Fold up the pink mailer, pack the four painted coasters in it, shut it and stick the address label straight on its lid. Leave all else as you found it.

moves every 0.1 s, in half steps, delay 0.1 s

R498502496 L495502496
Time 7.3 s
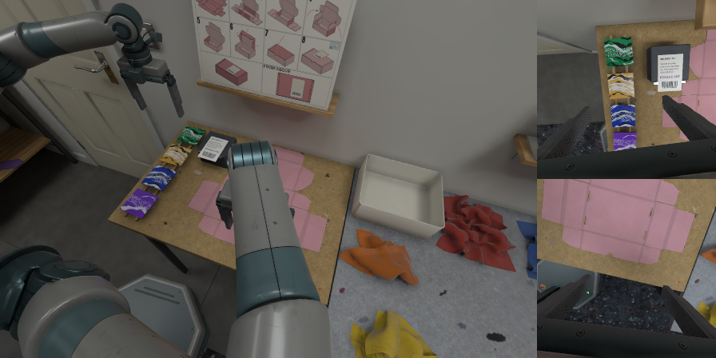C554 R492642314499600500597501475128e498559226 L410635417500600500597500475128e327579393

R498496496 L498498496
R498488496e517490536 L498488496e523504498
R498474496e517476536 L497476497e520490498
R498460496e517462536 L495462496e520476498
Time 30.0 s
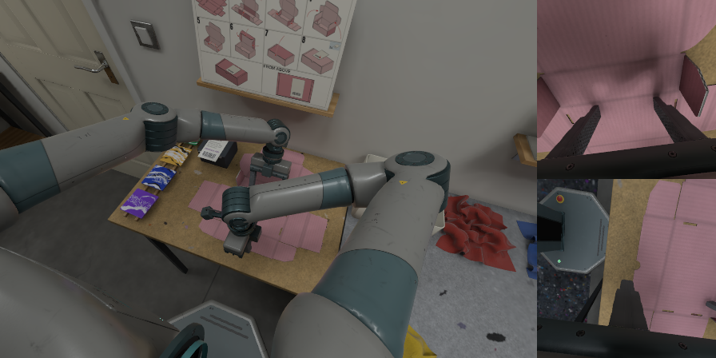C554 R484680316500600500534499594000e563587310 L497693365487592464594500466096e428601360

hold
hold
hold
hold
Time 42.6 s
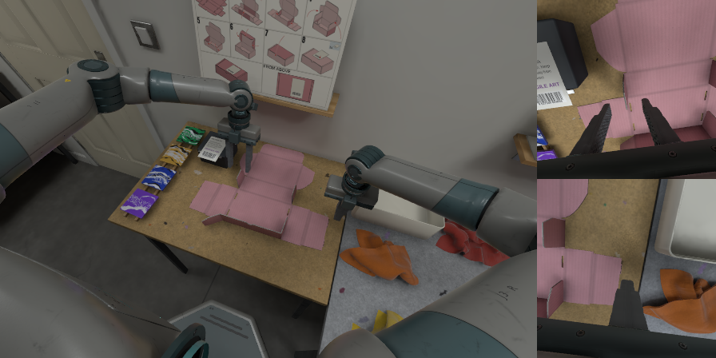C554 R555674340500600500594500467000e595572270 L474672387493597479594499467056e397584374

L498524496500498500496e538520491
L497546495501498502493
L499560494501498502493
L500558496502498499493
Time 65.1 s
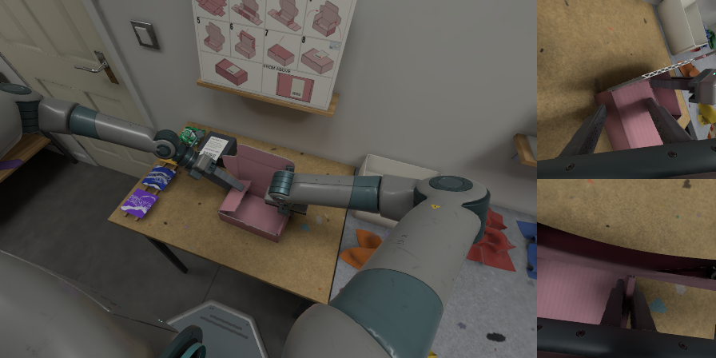C554 R519694354514596522594494467012e574589298 L473678369572568487558431456074e347594366

L504516500519488542492
L503518503523486553500
L502520504528482564490
L498526505530480570500e672474533
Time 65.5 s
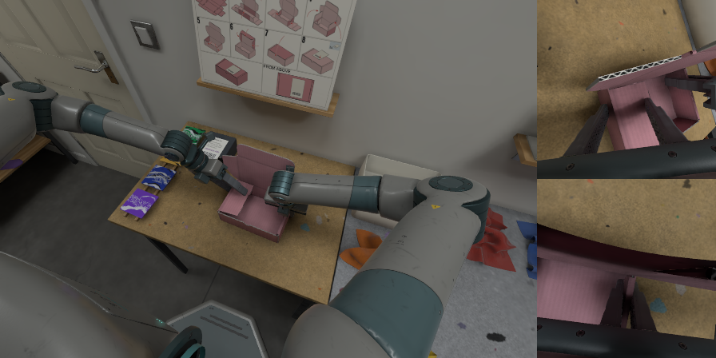C554 R519694354514596522594494467012e574589298 L474681367554584499575452454066e357594369

L500528504529484564494e673478521
L496536506524488551500
L495544504517492536495
L488548503509494524500
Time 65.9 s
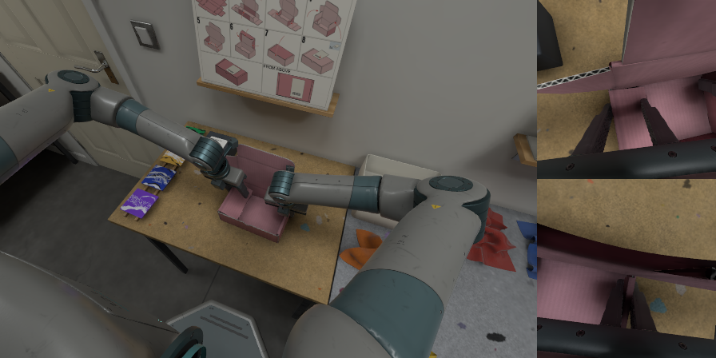C554 R519694354514596522594494467012e574589298 L474684369518597519591491459052e383590374

L486544502507496519494
L480532505505496515500
L482522504505498511490
L485510505503498505482
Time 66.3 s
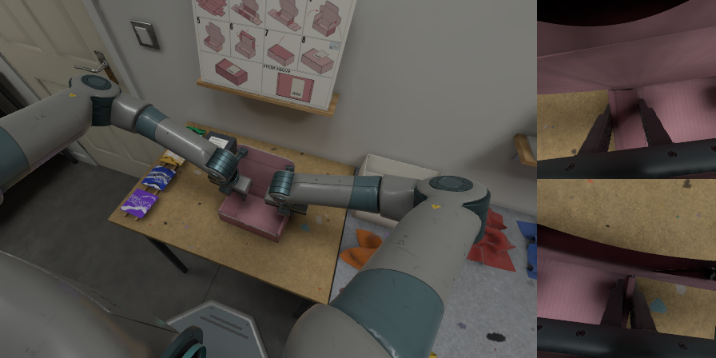C554 R519694354514596522594494467012e574589298 L473690370506597524592504461042e393592372

L489504501501500502490
L487500501501500502490
L487494501502500504490
L486486502501500506490
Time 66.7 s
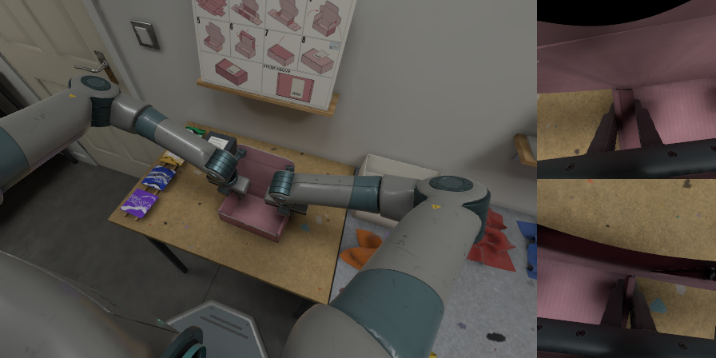C554 R519694354514597522594494467012e574589298 L471691370504597525592506462026e391593373

L490478502501500506490
L492470502e513478505
L497470499502500504493e513476505
Le510488502
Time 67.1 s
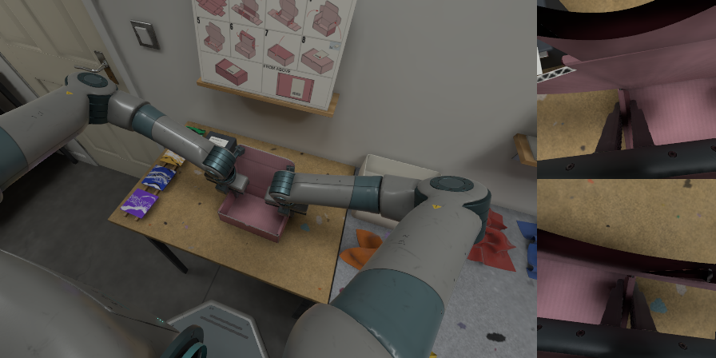C554 R519694354513597522594495467011e574589298 L469689371503597525592507462014e391590373

L499496498
L498514501
L496528502
L496536502
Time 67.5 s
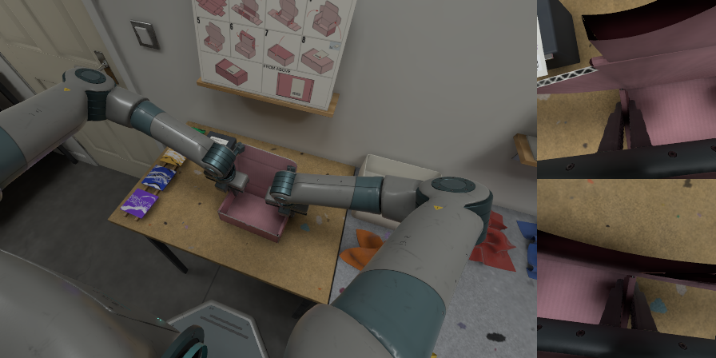C554 R519694354513597523594495467013e575589298 L469687371503597525592507462010e390589373

L497540499
L497550499502500504504
L496554500
L497546497e523524492
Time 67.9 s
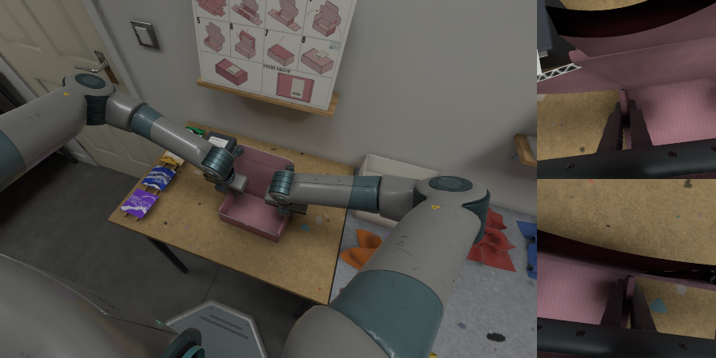C554 R519694354514597522594494467011e574589298 L469691371504597525592506462012e390592373

R501514493495504494500 L497528497
R500502491495514494500 L497504495
R498490492495520494515 L497494495503500505515
R495484494 L501486493
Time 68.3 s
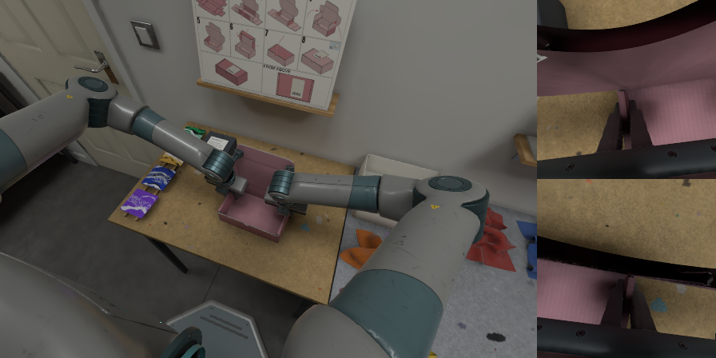C554 R519694354514597521593494464011e574589298 L469694371505597525592505462011e390593372

R493482499 L504484494
R494488496498502496500 L501488493
hold
hold
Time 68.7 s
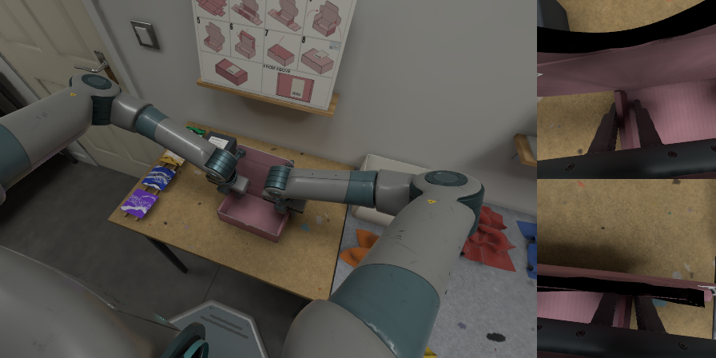C554 R519691353517597519591492458026e573588300 L470691371503597525592508462027e392592373

hold
R499502498
hold
hold
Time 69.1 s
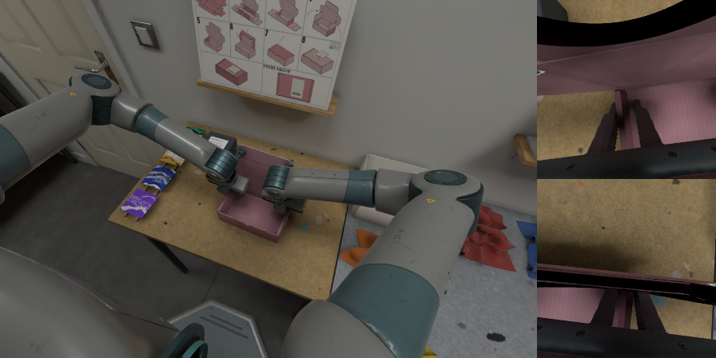C554 R518691353518597518590491458026e572588300 L470691371502597526592508462027e392592373

hold
R498468496503498505500 L497468497498500496500
R500434496504498509497e524462485 L497434497496502491497e472462511
R501408497506496513500e532446479 L497408499494502487500e460446514
R498410492505498511500e528446480 L496410495495504489500
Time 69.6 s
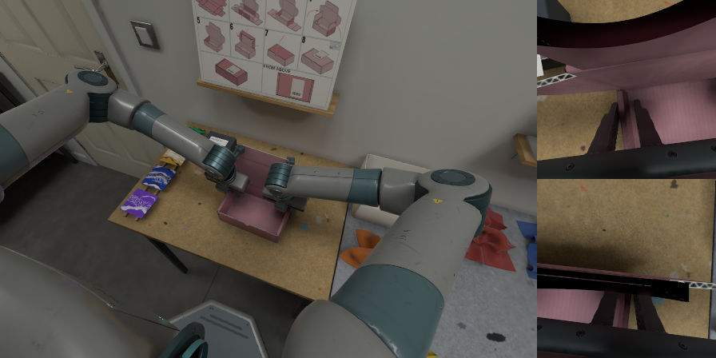C554 R519686353515597520591494459023e575585299 L470686371504597525592506462027e390589374

R498436472503498507500 L484438494497502493500
R501472453 L474472492
R502512457 L477510493
R499536474 L486534493
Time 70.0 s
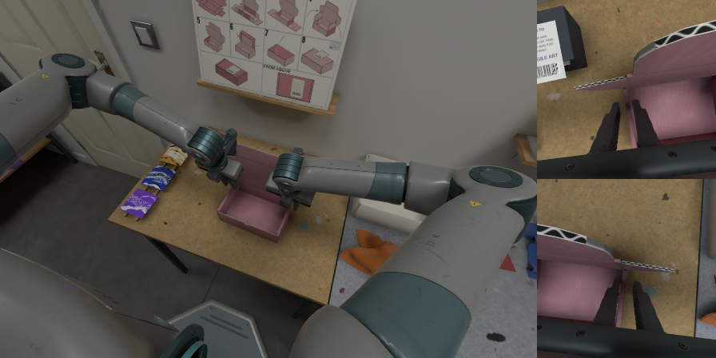C554 R519674350510597523592500460023e581577293 L467674371510597523592500460024e382581375

R499546489 L494546496
R498544496 L497544497
R500532496 L497534497
R501532497
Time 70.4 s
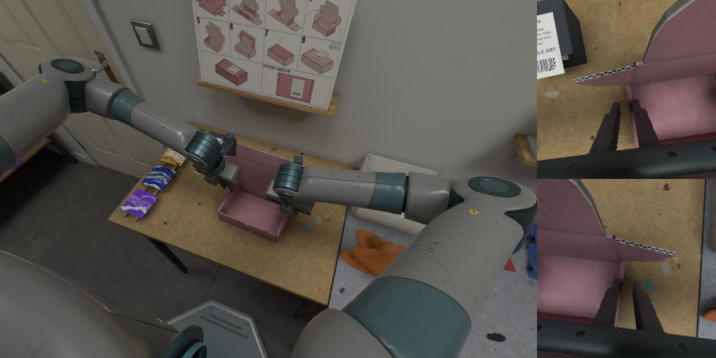C554 R519678347510597523592500460023e581581292 L466678370511597523592499460023e381584375

hold
R500528496 L495528498
R500502496 L495502498
R500476496e496478511 L497476497e509480505
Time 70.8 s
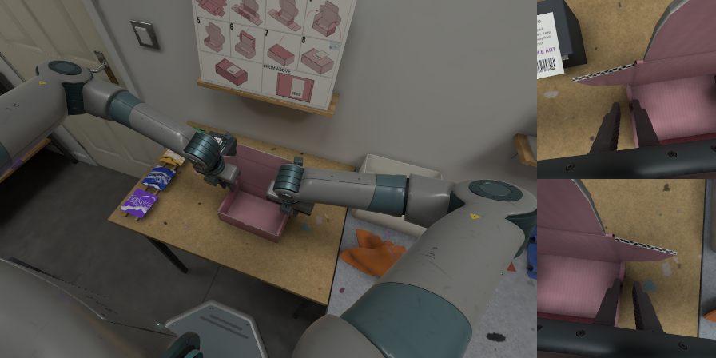C554 R519678347509597524592501460023e581581291 L466678370512597523592498460023e381585375

R500470496 L497470497
R498470496
hold
hold
